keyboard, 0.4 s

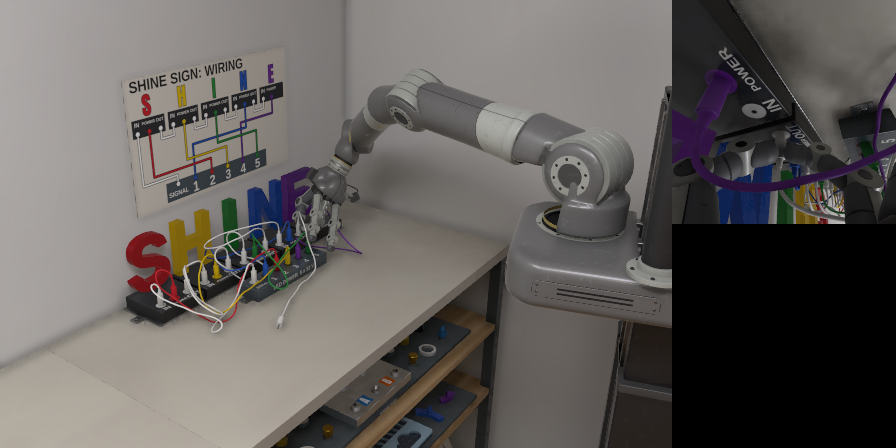R -94 756 1733, -53 81 -23, 39 0 -92, 5, tips 0 -18 159, 30 126 156, 0 10 160, -30 127 154. Base. Camera 804, 0 40 92, 100 1 0

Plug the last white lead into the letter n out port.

> r3 thumb 0 -30 19 index 0 -1 1 middle 0 44 29 ring 0 -3 3
